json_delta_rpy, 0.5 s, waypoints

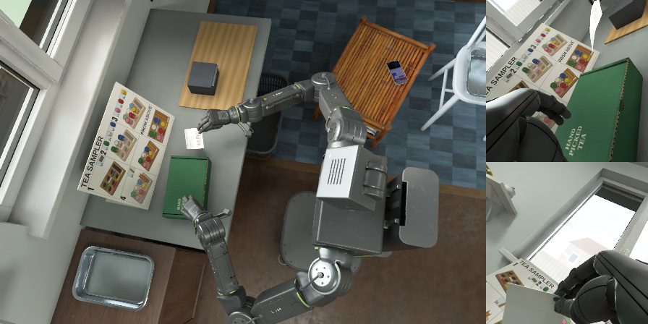R 565 -200 1029, 77 40 -50, 44 24 87, 0, tips 13 37 104, 20 44 105, 8 45 105, -9 36 47, -18 35 43. L 532 71 968, 18 -7 -98, -80 57 -19, 66, tips 13 0 105, 20 -78 105, 5 -78 105, -8 -33 56, -18 -33 49. Base. Camera 222 199 2095, 15 -27 -95, -98 -19 -10

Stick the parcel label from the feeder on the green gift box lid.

{"right": {"position": {"x": 9.0, "y": 121.2, "z": -1.0}, "rotation": {"roll": 0.3, "pitch": -0.2, "yaw": 1.7}, "thumb": {"thumb_x": 4.2, "thumb_y": 17.4, "thumb_z": -7.6}, "index": {"index_x": -2.0, "index_y": -8.0, "index_z": -3.0}, "middle": {"middle_x": -4.0, "middle_y": -12.6, "middle_z": -7.2}, "ring": {"ring_x": -0.2, "ring_y": 0.2, "ring_z": -0.2}, "little": {"little_x": 0.4, "little_y": 0.0, "little_z": -0.1}}, "left": {"position": {"x": 0.1, "y": 0.4, "z": -0.1}, "thumb": {"thumb_x": 0.1, "thumb_y": 0.7, "thumb_z": -0.4}, "index": {"index_x": 0.0, "index_y": 0.1, "index_z": -0.1}, "middle": {"middle_x": 0.0, "middle_y": 0.2, "middle_z": 0.0}, "ring": {"ring_x": 0.0, "ring_y": 0.1, "ring_z": 0.0}, "little": {"little_x": 0.1, "little_y": 0.0, "little_z": 0.1}}}
